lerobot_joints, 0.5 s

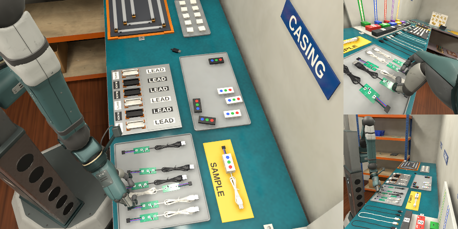R joints 103 49 128 -41 41, -18 -487 32, 33 -32 -89, -70 -71 0, 11, tips 18 28 107, 17 66 108, 6 43 74. Torso joints 682. Base. Camera -225 -731 846, 49 29 -82, 50 -87 -1
{"j1.pos": 103.0, "j2.pos": 48.7, "j3.pos": 127.8, "j4.pos": -41.3, "j5.pos": 40.8, "grip.pos": 12, "thumb_x.pos": 17.7, "thumb_y.pos": 28.2, "thumb_z.pos": 106.7, "index_x.pos": 17.4, "index_y.pos": 66.0, "index_z.pos": 108.1, "middle_x.pos": 6.3, "middle_y.pos": 43.4, "middle_z.pos": 74.1, "t1.pos": 681.7, "forward.pos": 0.0, "left.pos": 0.0, "turn_left.pos": 0.0}

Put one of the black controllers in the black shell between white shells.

{"j1.pos": 103.2, "j2.pos": 52.1, "j3.pos": 125.7, "j4.pos": -41.0, "j5.pos": 36.7, "grip.pos": 12, "thumb_x.pos": 17.7, "thumb_y.pos": 27.9, "thumb_z.pos": 106.9, "index_x.pos": 17.3, "index_y.pos": 66.0, "index_z.pos": 108.0, "middle_x.pos": 6.3, "middle_y.pos": 43.5, "middle_z.pos": 74.2, "t1.pos": 681.7, "forward.pos": 0.0, "left.pos": 0.0, "turn_left.pos": 0.0}
